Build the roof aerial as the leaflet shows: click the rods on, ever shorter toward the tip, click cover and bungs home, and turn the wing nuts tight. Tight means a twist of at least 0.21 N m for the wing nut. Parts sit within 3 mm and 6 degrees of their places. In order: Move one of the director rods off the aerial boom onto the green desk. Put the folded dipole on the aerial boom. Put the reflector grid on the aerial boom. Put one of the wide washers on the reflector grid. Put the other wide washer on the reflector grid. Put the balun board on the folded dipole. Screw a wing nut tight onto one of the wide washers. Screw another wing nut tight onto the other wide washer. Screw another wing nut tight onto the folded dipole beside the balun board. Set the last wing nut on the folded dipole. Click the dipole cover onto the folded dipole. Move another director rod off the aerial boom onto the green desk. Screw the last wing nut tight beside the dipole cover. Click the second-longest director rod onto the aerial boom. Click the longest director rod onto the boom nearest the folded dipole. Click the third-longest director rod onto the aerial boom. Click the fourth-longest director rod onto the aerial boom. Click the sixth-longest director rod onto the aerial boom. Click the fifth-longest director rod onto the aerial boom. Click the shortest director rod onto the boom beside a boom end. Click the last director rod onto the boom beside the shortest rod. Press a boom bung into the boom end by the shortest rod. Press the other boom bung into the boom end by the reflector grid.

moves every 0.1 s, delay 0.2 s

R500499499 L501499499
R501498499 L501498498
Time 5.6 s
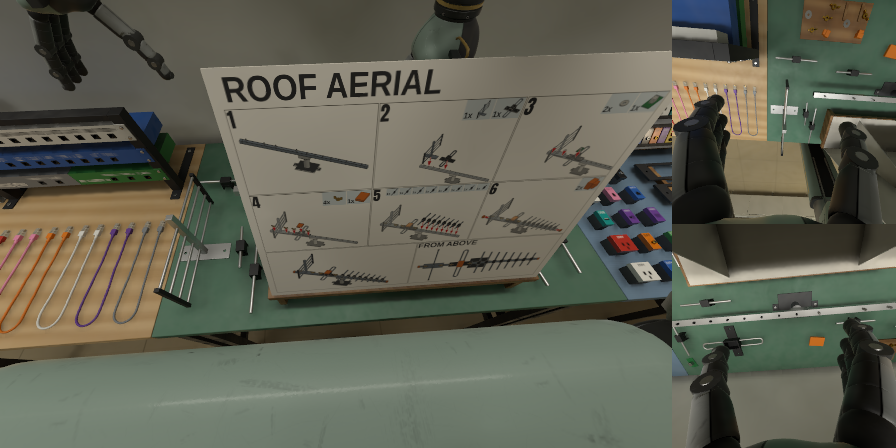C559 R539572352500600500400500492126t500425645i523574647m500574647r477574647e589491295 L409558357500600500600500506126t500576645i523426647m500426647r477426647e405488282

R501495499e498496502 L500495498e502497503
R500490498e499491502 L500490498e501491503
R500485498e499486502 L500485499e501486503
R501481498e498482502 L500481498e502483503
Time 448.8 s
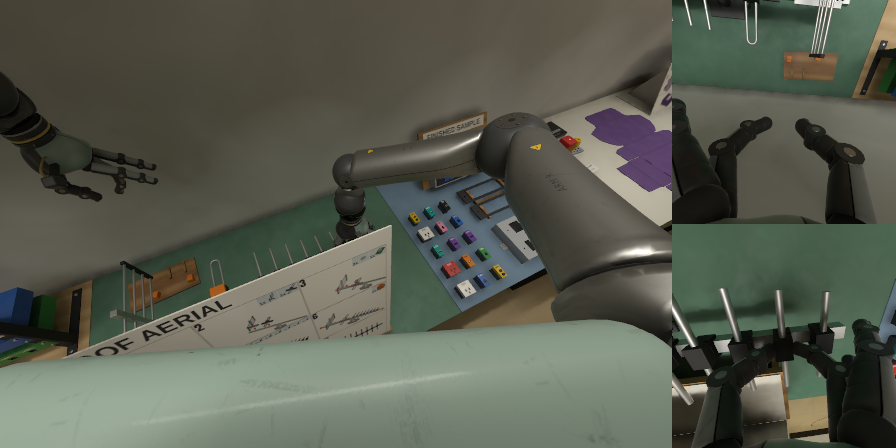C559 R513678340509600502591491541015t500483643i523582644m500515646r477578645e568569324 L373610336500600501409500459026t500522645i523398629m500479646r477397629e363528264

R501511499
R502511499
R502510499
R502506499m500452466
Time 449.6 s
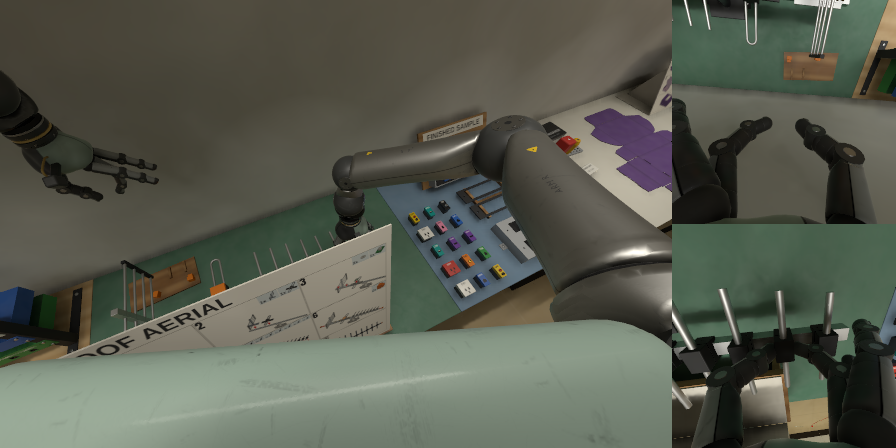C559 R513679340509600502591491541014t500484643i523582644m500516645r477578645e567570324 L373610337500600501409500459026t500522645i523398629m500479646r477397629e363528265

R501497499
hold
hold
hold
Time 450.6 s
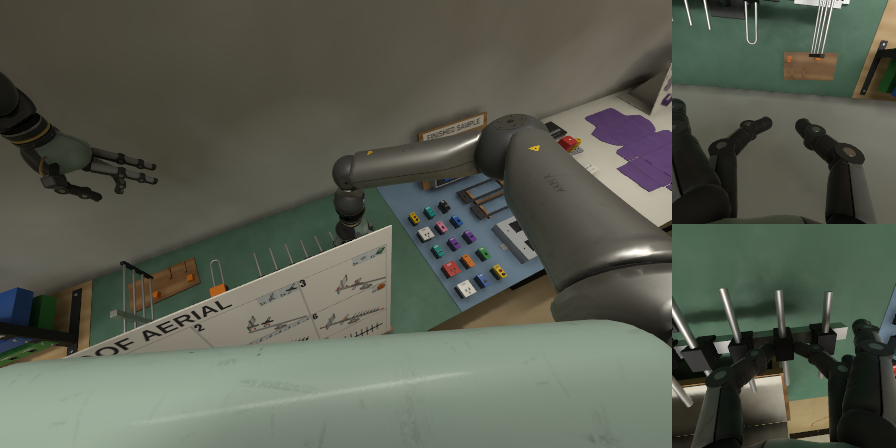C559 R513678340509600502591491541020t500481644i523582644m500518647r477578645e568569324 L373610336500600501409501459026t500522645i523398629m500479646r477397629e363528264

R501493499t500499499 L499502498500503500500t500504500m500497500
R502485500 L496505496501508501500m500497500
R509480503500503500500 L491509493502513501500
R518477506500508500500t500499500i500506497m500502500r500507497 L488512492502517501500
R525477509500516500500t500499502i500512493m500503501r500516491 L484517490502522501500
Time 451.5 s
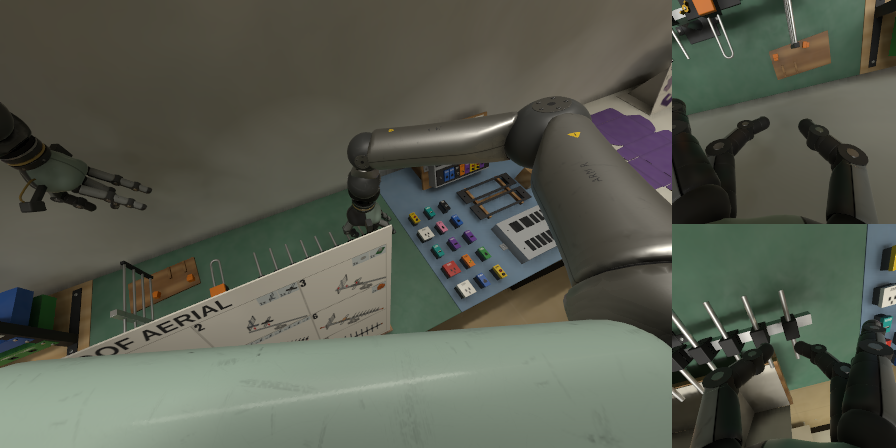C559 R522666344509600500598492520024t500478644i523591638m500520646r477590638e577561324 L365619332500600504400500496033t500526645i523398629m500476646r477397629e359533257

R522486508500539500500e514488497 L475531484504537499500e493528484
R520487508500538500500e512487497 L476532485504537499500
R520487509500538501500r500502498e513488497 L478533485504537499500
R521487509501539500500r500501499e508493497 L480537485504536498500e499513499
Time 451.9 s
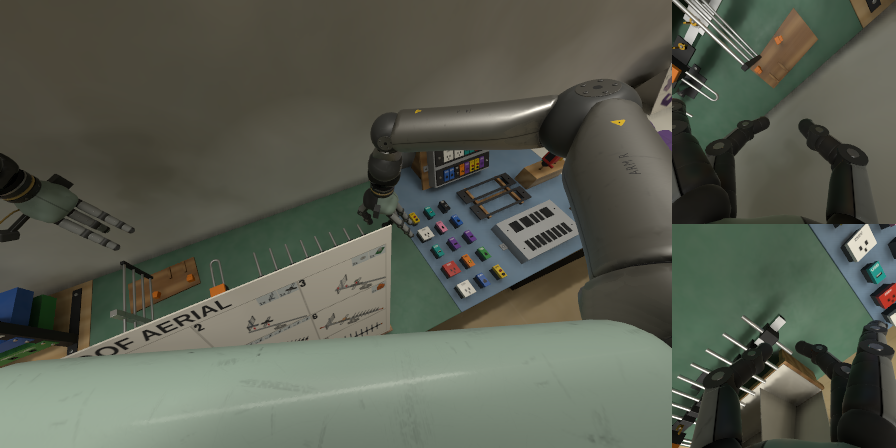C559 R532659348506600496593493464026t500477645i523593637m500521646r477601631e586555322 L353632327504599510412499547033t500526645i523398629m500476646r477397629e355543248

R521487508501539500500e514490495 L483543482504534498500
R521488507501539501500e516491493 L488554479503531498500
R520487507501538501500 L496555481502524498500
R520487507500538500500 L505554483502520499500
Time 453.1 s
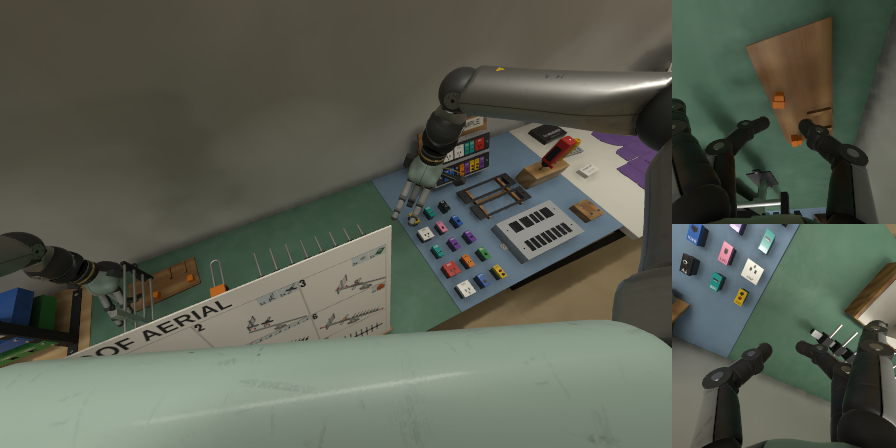C559 R557643360497600497448496415027t500477645i523593637m500521646r477602629e606545312 L350693307521598506487496599033t500526645i523398629m500475646r477397629e358565256

R520487507500538500500e506492495 L502501498
R520487507500539500500e506496495
R520487507500539499500e504492496 L501499499
R520487507500539499500e501492498
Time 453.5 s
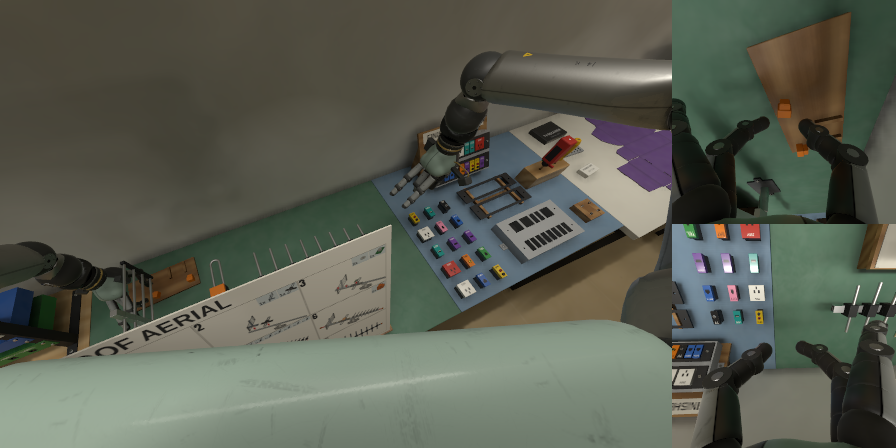C559 R565638363496600500410497458027t500477645i523593637m500521646r477602629e610541309 L350698306520598506487496599033t500526645i523398629m500475646r477397629e359567257

R520487508500539499500e502491497
R519488507500538500500e499490499
R519487507500538500500
R520487507500539499500e499496500
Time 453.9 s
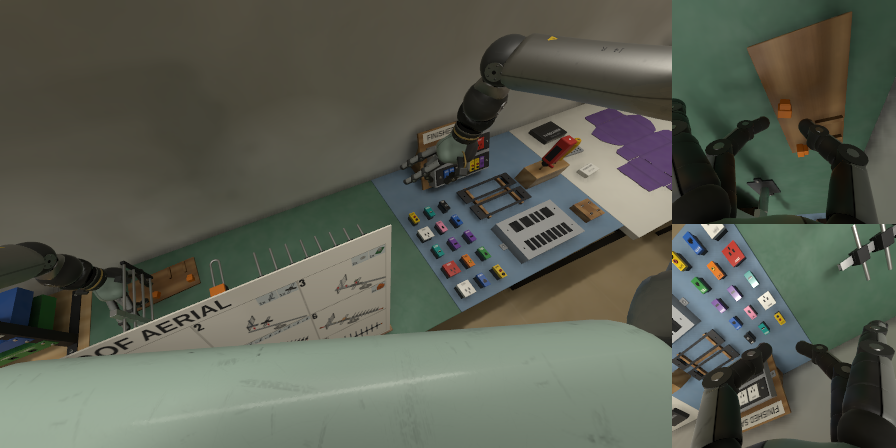C559 R573632367498600501401497515027t500477645i523593637m500521646r477602629e612538307 L350698306520598506487496599033t500526645i523398629m500475646r477397629e359567257

R520487507499539499500e497494501
R520487508499539500500e497494501
R519487507500538500500e497494501
R520487507500538500500e495492502
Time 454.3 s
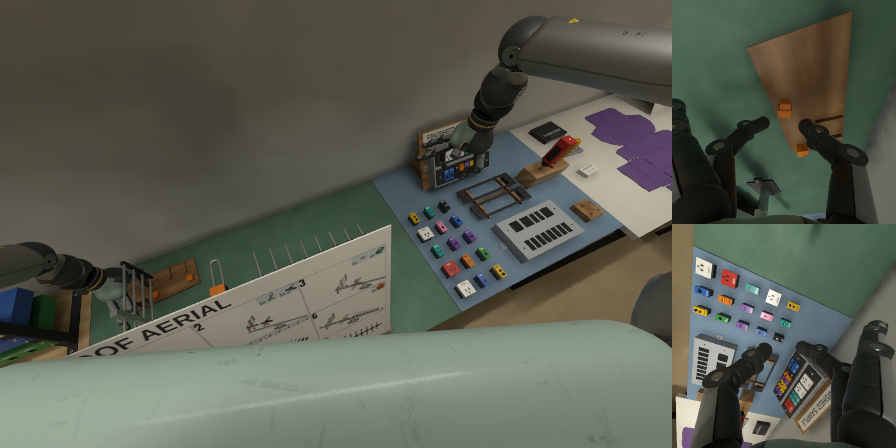C559 R581627370499600502426498567027t500477645i523593637m500521646r477602629e612535306 L350698306520598506487496599033t500526645i523398629m500475646r477397629e359567257

R520487507499539500500e494494503
R521486508499539500500e492494505
R522485509500538499500e492492504
R525483510500535500500
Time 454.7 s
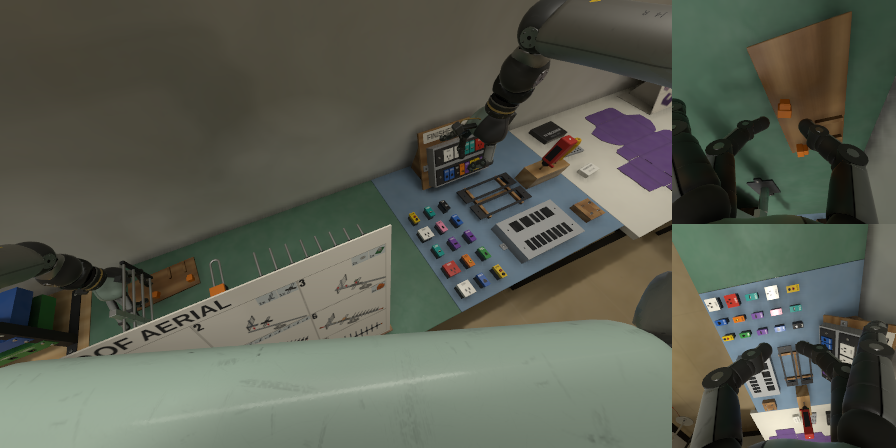C559 R589621374499600501475499597027t500477645i523593637m500521646r477602629e612532305 L350697306520598507487496599033t500526645i523398629m500475646r477397629e359567257

R527482511500532500500e489495507
R527482510500525500500e486492508
R526482510500517500500
R521486508500509500500
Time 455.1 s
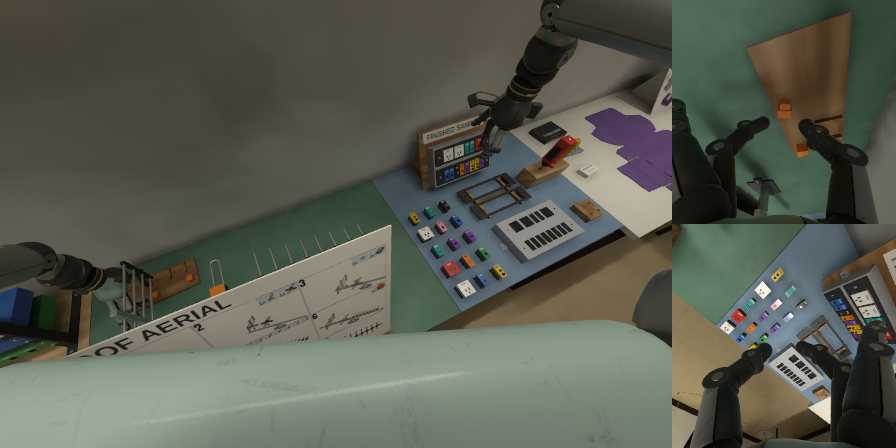C559 R599615379500600500528500596027t500477645i523593637m500521646r477602629e609529307 L350698306520598506487496599033t500526645i523398629m500475646r477397629e359567257

R515490505
R509494502500501499500
hold
hold
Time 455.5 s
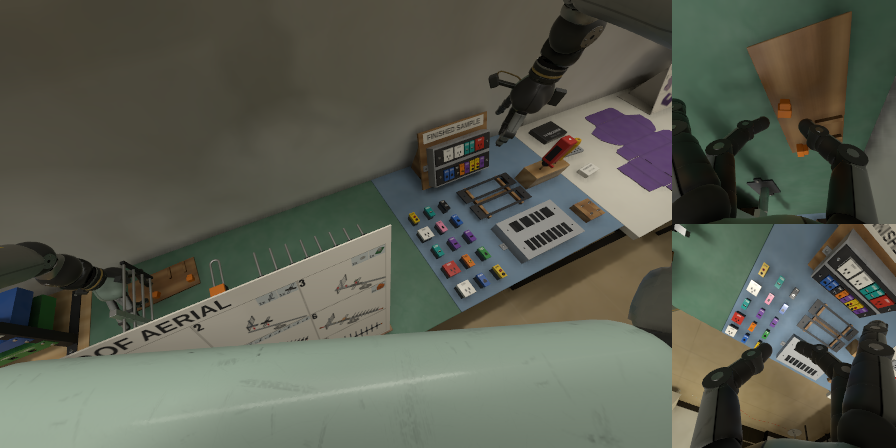C559 R608609383499600500544500590027t500477645i523593637m500521646r477602629e604527309 L350698306520598506487496599033t500526645i523398629m500475646r477397629e359567257

hold
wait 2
R500500497
hold
hold
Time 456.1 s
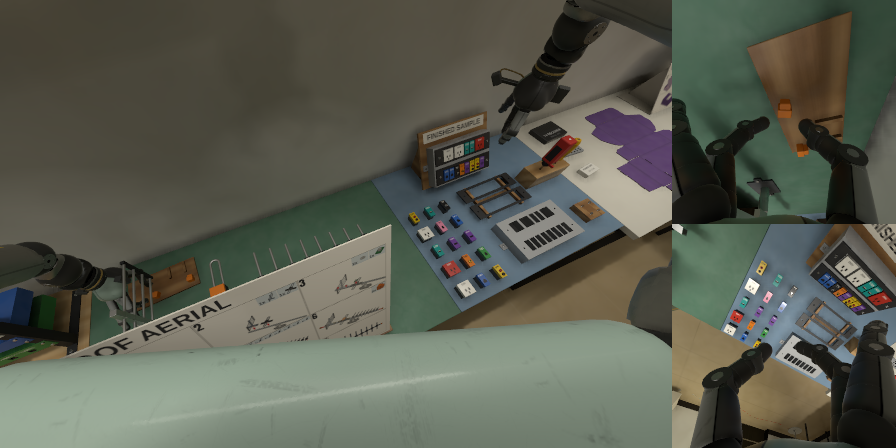C559 R609608383500600500544500590027t500477645i523593637m500521646r477602629e604527310 L350698306520598507487496599033t500526645i523398629m500475646r477397629e359567257

hold
L502504500
L503509500t500498500m500501500
L503513501500499500500t500497499i500501501m500504499
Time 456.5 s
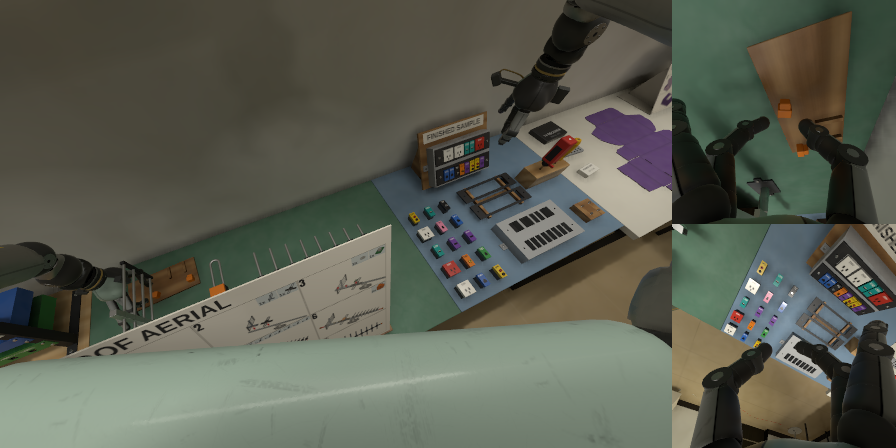C559 R609609383500600500544500590027t500477645i523593637m500521646r477602629e604527310 L350698306520598507487496599033t500526645i523398629m500475646r477397629e359567257

L503514501t500490497i500504503m500514496r500502502
L503513501t500497500i500499500m500502500r500500499
L503511499t500496501i500499499m500502501
L503506499t500498501m500500502r500499499
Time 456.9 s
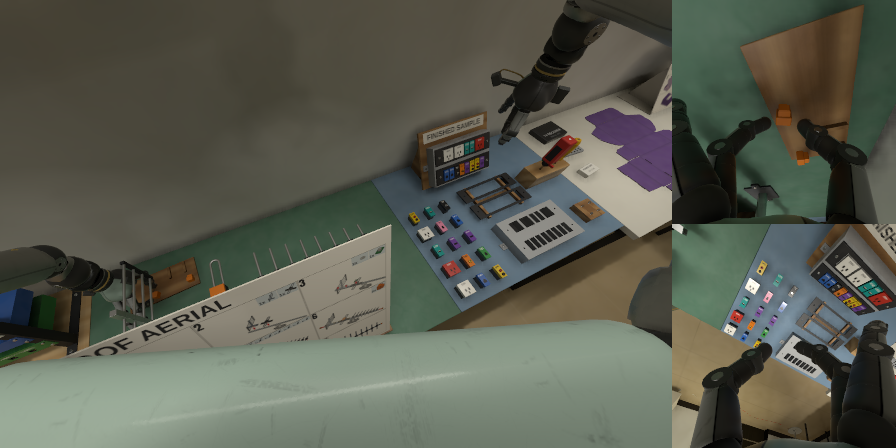C559 R609609383500600500544500590027t500477645i523593637m500521646r477602629e604527310 L351703307521598507486496599026t500524644i523398630m500480645r477398629e361571260

L501502499t500497501m500503501
Lt500495500m500504500r500497497
Lt500495500m500505500
Lt500494498i500500501m500509497
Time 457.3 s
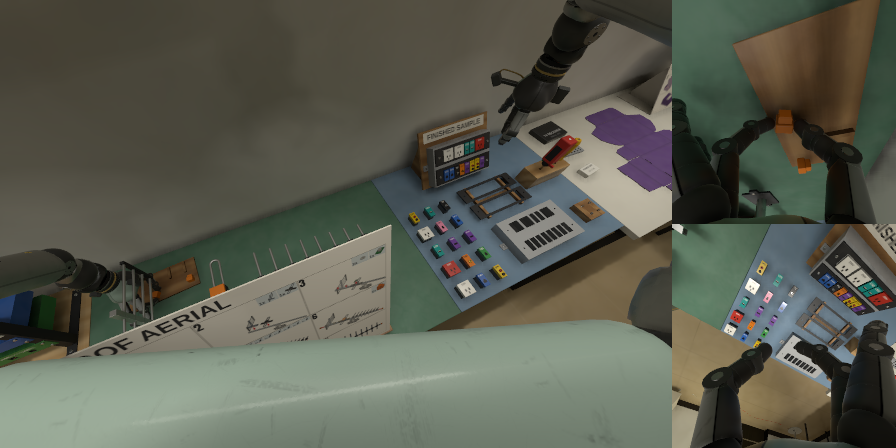C559 R609609383500600500544500590027t500477645i523593637m500521646r477602629e604527309 L352707307520598507486496599019t500520645i523398629m500483646r477400631e362574261

Lt500482491i500503503m500529485r500500499
L501499499t500471483i500506505m500544470r500503502
L500492500t500471483i500506505m500543470r500505504
L499483501t500476488i500506505m500537478r500506505
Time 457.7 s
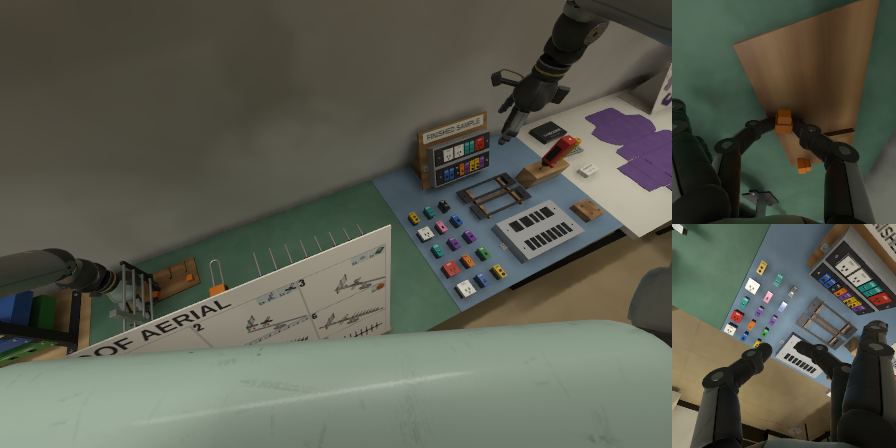C559 R609609383500600500544500590027t500477645i523593637m500521646r477602629e604527310 L352707307520598507486496599015t500517645i523398629m500484646r477401633e362574261

L498472502500499500500t500483493i500506505m500530485r500506504
L499462503t500486495i500507505m500526488
L497451505i500507505r500502501
L497443507500500499500t500483493i500507504m500528486r500503501
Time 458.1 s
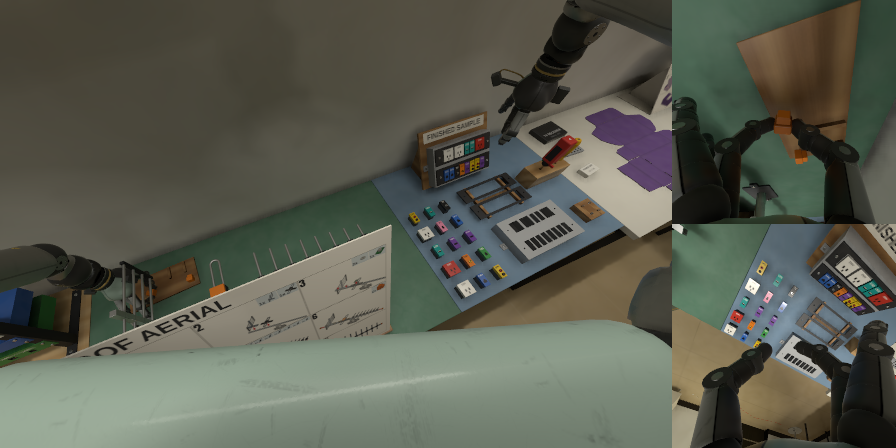C559 R609609383500600500544500590027t500477645i523593637m500521646r477602629e604527309 L351700307520598507485496599013t500515644i523405635m500484646r477410639e360569259

L497438508t500479490i500507504m500533482r500503502
L498437509t500476488m500537478r500504502
L500437510t500473486i500506503m500541474r500504502
L503438511t500471483i500505503m500544469r500502501
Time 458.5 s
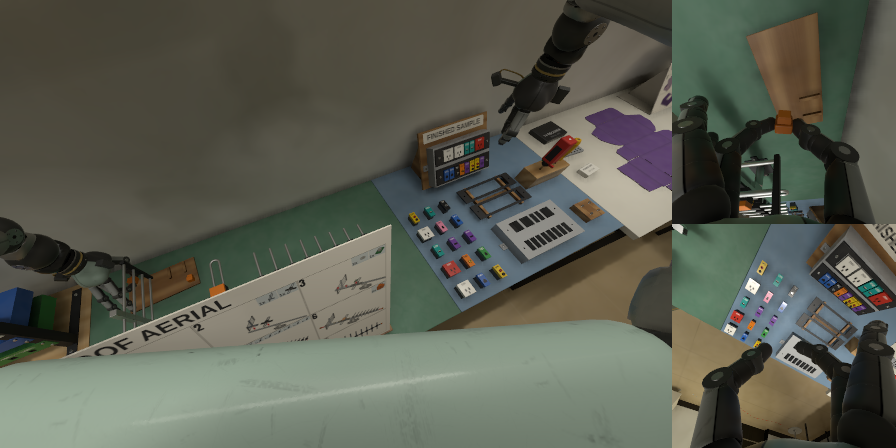C559 R609609383500600500544500590027t500477645i523593637m500521646r477602629e604527310 L350677311520598507485496599014t500516644i523413641m500485646r477414641e355558249

L512441514499499500500t500468481i500505502m500547465r500502501
L523445518m500546466r500503501
L538457520499498500500m500547465r500502501
L550471519i500502501r500502501e502491513
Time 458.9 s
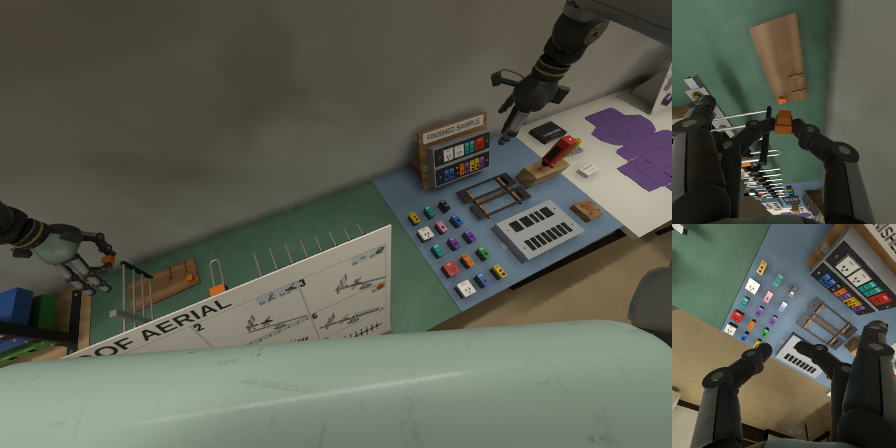C559 R609609383500600500544500590027t500477645i523593637m500521646r477602629e604527310 L351650316520598508485496599013t500515644i523419644m500485646r477417643e354552243

L559486515500497499500m500547464r500503501e502493513
L562497511500496499500e502495515
L563506508500497500500t500471484m500544469
L563509508500498500500t500468481m500547464
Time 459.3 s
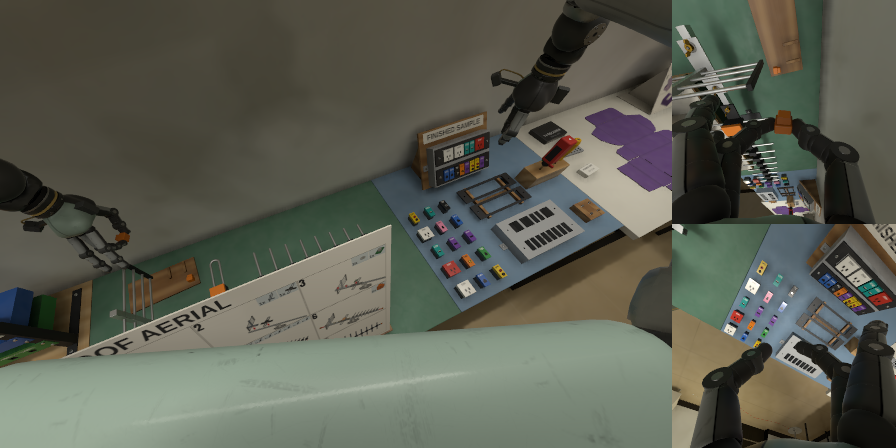C559 R609609383500600500544500590027t500477645i523593637m500521646r477602629e604527310 L371637324520598508481496598013t500515644i523422645m500485646r477420645e354549246

L563511508500498499500t500470483m500545467
L562511509500498499500t500470482m500546466
L562511509t500468481m500548464
L562511509501499500500t500470483m500546467e519501542
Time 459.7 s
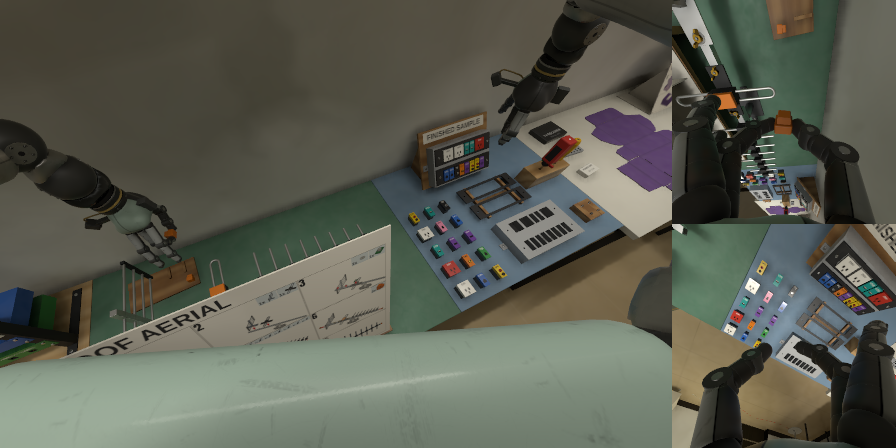C559 R609609383500600500544500590027t500477645i523593637m500521646r477602629e604527310 L397641328519598508477496597013t500515644i523423645m500485646r477423645e357549256

L562512509501498500500t500470482m500546466
L561511509t500473485m500543471
L561511509500499500500i500501500m500542472r500501500
L562512509500499500500t500476488m500538476
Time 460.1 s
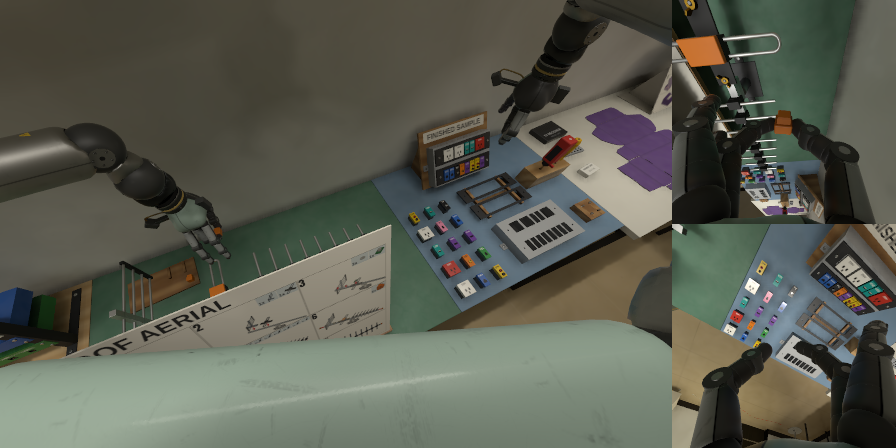C559 R609608383500600500544500590027t500477645i523593637m500521646r477602629e604527309 L424646332519598509475496597013t500515644i523423645m500485646r477423645e364549274

L561512509500498500500t500482492i500503501m500531483r500503501e541509545
L561512509t500486494i500501501m500526487r500501501e544508542
L561512509501499499500t500484493m500528485e547511538
L560513508501499500500t500480491i500498499m500533482r500498500e550514534
